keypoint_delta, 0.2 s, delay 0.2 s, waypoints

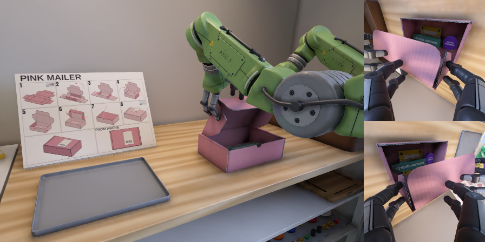R 282 160 783, -60 80 -2, -72 -56 -40, 86, tips 19 -51 146, 18 51 146, -18 51 146, -18 -52 146. L 143 160 712, 35 79 50, -73 56 -39, 87, tips 18 51 146, 18 -52 146, -18 -51 147, -18 51 147. Base. Camera 353, 1 29 96, 100 -3 0

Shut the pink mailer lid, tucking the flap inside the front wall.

R514519475483490519496495511t500503501i500499500m500501500r500502501 L514521475500484527483501506t500499500i500502500m500500500r500500500 B501500500
